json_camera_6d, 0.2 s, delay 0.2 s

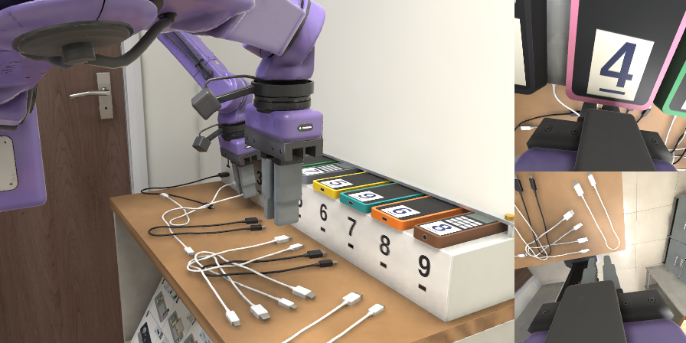R 28 46 620, 0 96 27, 46 24 -85, 14. L -22 39 1120, 16 93 34, 47 24 -85, 15. Base. Camera 387, 0 -96 -27
{"right": {"position": [0.028, 0.046, 0.620], "rotation": [0.886, -0.129, 0.446, 0.464, 0.241, -0.853], "gripper": 0.014}, "left": {"position": [-0.022, 0.039, 1.120], "rotation": [0.869, -0.295, 0.397, 0.469, 0.238, -0.851], "gripper": 0.015}, "base": [0.000, 0.000, 0.000]}

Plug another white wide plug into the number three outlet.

{"right": {"position": [0.028, 0.046, 0.620], "rotation": [0.886, -0.129, 0.446, 0.464, 0.241, -0.853], "gripper": 0.014}, "left": {"position": [-0.009, 0.037, 1.126], "rotation": [0.868, -0.294, 0.399, 0.471, 0.237, -0.850], "gripper": 0.000}, "base": [0.000, 0.000, 0.000]}
